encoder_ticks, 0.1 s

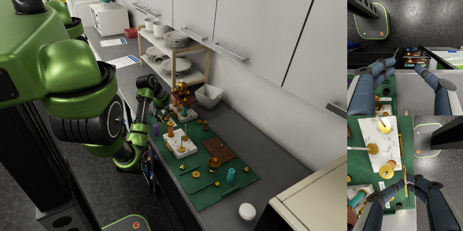R joints -54 20 106 -30 -100 -138, 411 159 1172, -4 1 -100, -100 -1 4, 0, tips 0 -8 145, 12 9 146, -12 8 147. L joints 54 -12 138 -20 -91 -155, 241 501 1143, 0 0 -100, 9 100 0, 40, tips 0 29 145, 12 -28 146, -12 -28 147. Torso joints 827. Base. Camera 82 -623 1856, 36 70 -62, 89 -46 -1
1428,2272,3255,1709,913,481,0,0,-8,145,12,9,146,-12,8,147,2657,1914,3619,1824,1017,282,40,0,29,145,12,-28,146,-12,-28,147,827,0,0,2048

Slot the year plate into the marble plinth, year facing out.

1488,2191,3315,1744,945,448,0,0,0,142,12,3,144,-12,2,144,2657,1915,3619,1824,1018,282,40,0,28,145,12,-28,146,-12,-28,147,827,0,0,2048
